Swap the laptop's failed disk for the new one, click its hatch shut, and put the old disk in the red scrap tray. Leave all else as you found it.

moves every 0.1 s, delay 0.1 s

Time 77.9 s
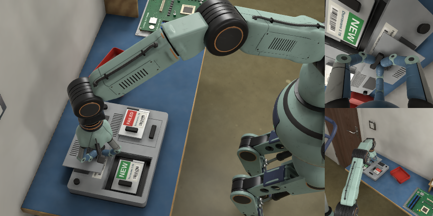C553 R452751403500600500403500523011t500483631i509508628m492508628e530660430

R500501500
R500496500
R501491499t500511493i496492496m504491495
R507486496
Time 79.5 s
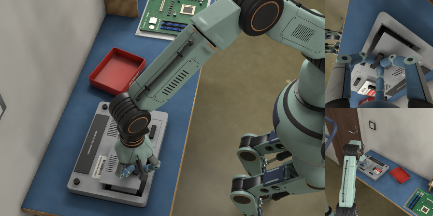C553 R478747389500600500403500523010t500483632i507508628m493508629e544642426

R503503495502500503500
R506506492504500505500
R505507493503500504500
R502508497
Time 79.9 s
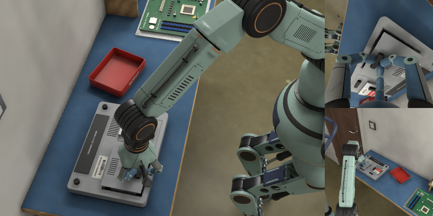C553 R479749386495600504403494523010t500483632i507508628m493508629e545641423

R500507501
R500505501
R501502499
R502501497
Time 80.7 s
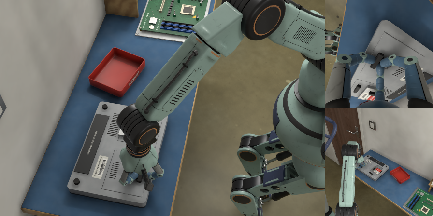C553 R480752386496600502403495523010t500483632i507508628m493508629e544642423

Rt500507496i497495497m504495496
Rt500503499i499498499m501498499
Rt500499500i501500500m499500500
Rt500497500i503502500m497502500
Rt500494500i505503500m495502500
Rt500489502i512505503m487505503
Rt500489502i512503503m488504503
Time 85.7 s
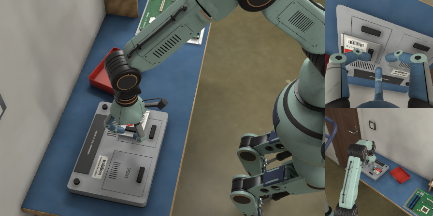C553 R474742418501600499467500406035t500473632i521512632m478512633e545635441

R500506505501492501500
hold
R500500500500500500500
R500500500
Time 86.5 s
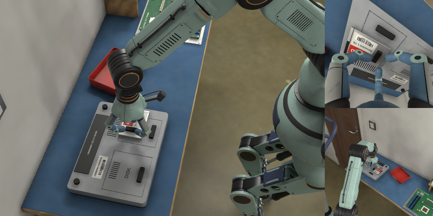C553 R474747420500600500476500403034t500475632i521512632m478512633e544637441

R499511500
R500508500t500503499i496498498m504498498
R500506500t500502500i498499500m502499500
Rt500503499i495497498m505497498
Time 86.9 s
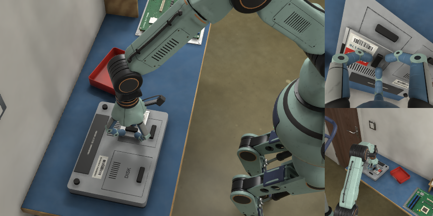C553 R474750420500600500476500403029t500477632i519511631m480511631e543638440

Rt500507497i491495495m510495495
Rt500510495i487493492m513492492
Ri490494494
Rt500508498i493494496m508494496
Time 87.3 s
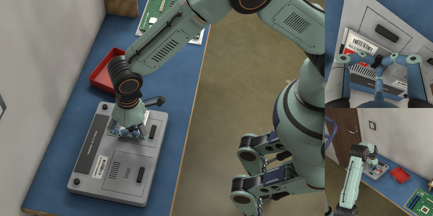C553 R474751420500600500476500403014t500482629i510509627m489508628e542639440

Ri495494498
Rt500509497i495493497m506493497
Rt500510496i494492496m506492496
hold
R500499500
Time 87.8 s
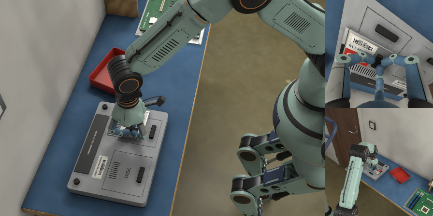C553 R474750420500600500476500403012t500482631i509508629m491508629e543638440

R500494500
R500487501t500511494i495491494m505491494
R499479504
R495479516500502500500t500510494i494493494m506493494
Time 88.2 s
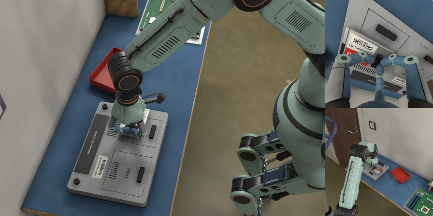C553 R474745421500600500476500403011t500482632i508508629m492508629e545636441

R490486533500505500500
R486494546500506499500
R484498550500506500500
R485500550501507500500
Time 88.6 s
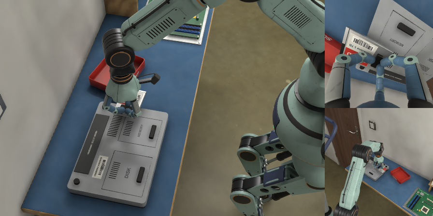C553 R468741439500600499468499405011t500482632i508508629m492508629e544636449

R485500550501507500500
R485500550500506500500
R485499552500507500500
R485500550501507500500
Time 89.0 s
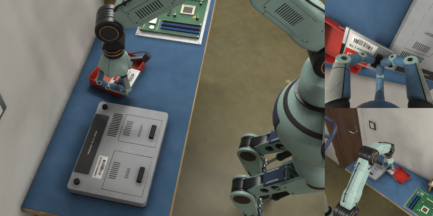C553 R462741461500600499459499409011t500482632i508508629m492508629e540641458

R486501546501506500500
R489505537501504501500
R493508522501503501500
R497507509
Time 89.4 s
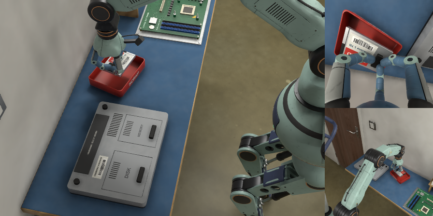C553 R458743477500600500452500412011t500482632i508508629m492508629e537646465

R499504503
hold
hold
R500510501
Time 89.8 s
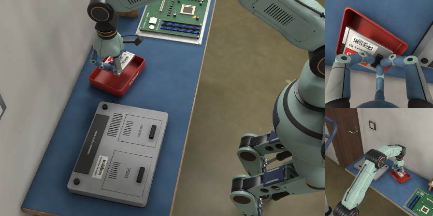C553 R458744478500600500452500412011t500482632i508508629m492508629e536647465

R500521502
R500526502
R500526501
R500517500
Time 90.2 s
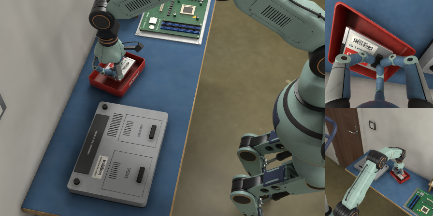C553 R458755479500600500452500412011t500482632i508508629m492508629e533651466

R501508500t500508496i496495496m504494496
R500502500t500503499i499498499m501498499
Rt500499500i501500500m499500500
Rt500497500i503502500m497502500
Rt500495500i505503500m495503500
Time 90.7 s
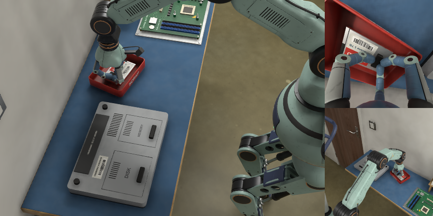C553 R458757479500600500452500412012t500481632i508509629m492509629e533652466

Rt500494500i509503502m490503502
Rt500495501i508502503m492502503
Rt500496501i506501503m494501503
Ri504500502
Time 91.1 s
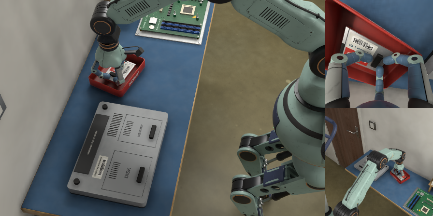C553 R458757479500600500452500412027t500475632i517511631m483511631e533652466

Rt500498501m498500501
Rm497500501
Ri502500501
Rt500500501m497500501
R500500500
R500494500t500501501i502501501
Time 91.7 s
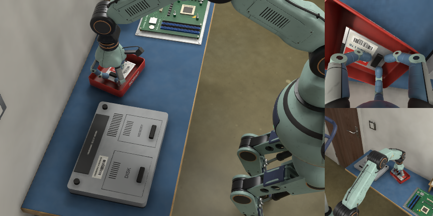C553 R458757479500600500452500412032t500474633i519511632m480511632e533652466

R500487500
R500476500t500503500i500501500m500501500
R500468500t500496500i505503500m495504500
R500460500t500491504i515509511m485509511
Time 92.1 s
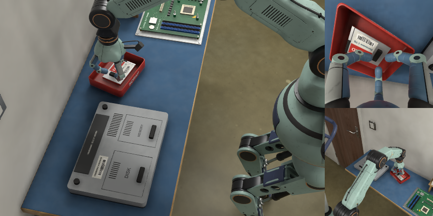C553 R458747479500600500452500412034t500475633i521512633m478512633e536648466

R504456499t500480512i524514514m476514514
R517458496t500470512i525515510m475514510
R532464493i517510504m483510504
R540473491
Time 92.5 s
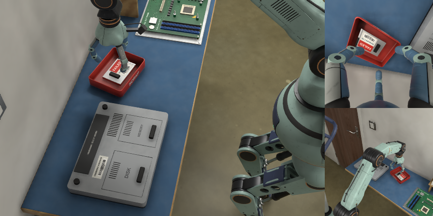C553 R465729477499600500452500412095t500445647i548528647m451528647e546635464

R540483492m497502500
R533489494t500498500
R522493496t500499500
R511497498
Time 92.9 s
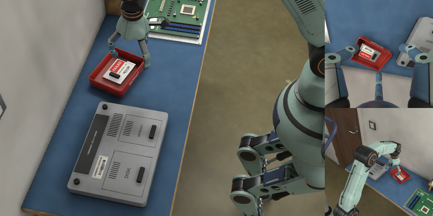C553 R479723474499600501452500412103t500440647i551530647m449530647e558625462

R503500499
hold
hold
hold
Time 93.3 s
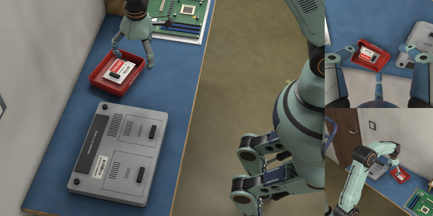C553 R480723473500600500452500412103t500440647i551530647m448530647e558625462

hold
hold
hold
hold
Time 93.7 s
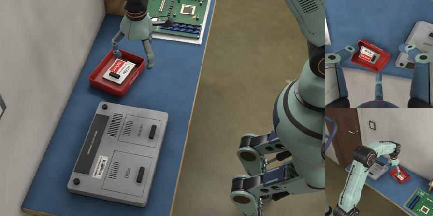C553 R480723473500600500452500412103t500440647i551530647m448530647e558625462

hold
hold
hold
hold
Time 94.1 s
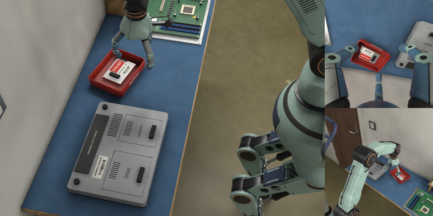C553 R480723473500600500452500412103t500440647i551530647m448530647e558625462

done
